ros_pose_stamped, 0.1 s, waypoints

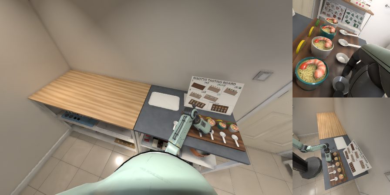R 567 -309 26, 19 -9 -98, -28 -96 4, 24, tips 22 27 129, 23 86 130, 8 53 89, -13 48 79. Base. Camera 107 21 787, 66 18 -73, 26 -96 0
pose: {position: {x: 0.5673, y: -0.3094, z: 0.0261}, orientation: {x: 0.985, y: -0.137, z: 0.099, w: 0.032}}
gripper: {position: 0.0237}
thumb: {thumb_x: 0.0225, thumb_y: 0.0268, thumb_z: 0.1287}
index: {index_x: 0.0226, index_y: 0.0864, index_z: 0.1303}
middle: {middle_x: 0.0078, middle_y: 0.0527, middle_z: 0.0889}
ring: {ring_x: -0.0133, ring_y: 0.0481, ring_z: 0.0790}
base: {forward: 0.0000, left: 0.0000, turn_left: 0.000}

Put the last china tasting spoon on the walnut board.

pose: {position: {x: 0.5675, y: -0.3004, z: 0.0512}, orientation: {x: 0.985, y: -0.136, z: 0.097, w: 0.033}}
gripper: {position: 0.0240}
thumb: {thumb_x: 0.0226, thumb_y: 0.0262, thumb_z: 0.1286}
index: {index_x: 0.0221, index_y: 0.0865, index_z: 0.1312}
middle: {middle_x: 0.0074, middle_y: 0.0528, middle_z: 0.0896}
ring: {ring_x: -0.0133, ring_y: 0.0481, ring_z: 0.0786}
base: {forward: -0.0007, left: 0.0000, turn_left: 0.001}
